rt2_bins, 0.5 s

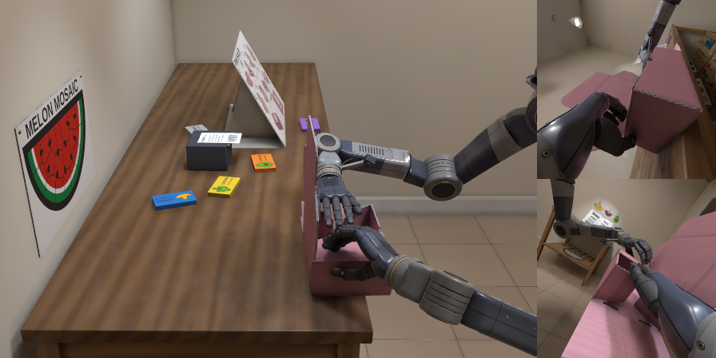R 534 -98 788, -9 52 -85, 4 85 52, 26, tips 49 106 74, 27 144 96, 4 150 106, -17 145 97, -40 123 85. L 567 108 854, 76 -39 -52, -2 79 -62, 32, tips 14 -27 124, 20 -73 125, 4 -74 125, -12 -70 122, -28 -72 110. Base. Camera 680 1062 1464, 1 -91 -42, -100 -1 -1

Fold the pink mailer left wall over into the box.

0 128 128 128 128 128 128 184 128 128 128 128 128 128 128 128 128 128 128 128 128 131 124 129 124 115 201 124 130 176 128 128 128 128 128 128 128 128 128 128 128 128 128 128 128 128 128 128
